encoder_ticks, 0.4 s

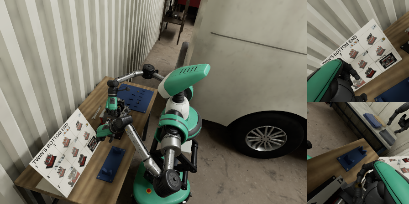R joints 103 26 -90 90 121 -68 -51, 450 47 175, 1 -2 -100, -34 94 -2, 0, tips 16 36 105, 22 57 107, 6 43 70, -10 40 62, -21 40 56. L joints 103 101 -65 134 90 -82 33, 381 339 282, 0 1 -100, -100 1 1, 22, tips 15 -21 124, 15 -72 125, 6 -43 74, -10 -40 66, -21 -39 60. Torso joints 229. Base. Camera 96 935 1112, 9 -77 -63, -96 -23 14
3222,2345,1021,3068,3430,1279,1467,0,16,36,105,22,57,107,6,43,70,-10,40,62,-21,40,56,3225,3198,1307,3573,3072,1120,2428,22,15,-21,124,15,-72,125,6,-43,74,-10,-40,66,-21,-39,60,229,0,0,2048

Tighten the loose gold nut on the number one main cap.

3395,2426,848,3298,3157,1544,2176,0,20,51,97,22,43,99,6,43,66,-10,40,58,-21,40,53,3225,3198,1307,3573,3072,1120,2429,22,15,-21,124,15,-73,125,6,-44,73,-10,-40,66,-21,-39,60,229,0,0,2048
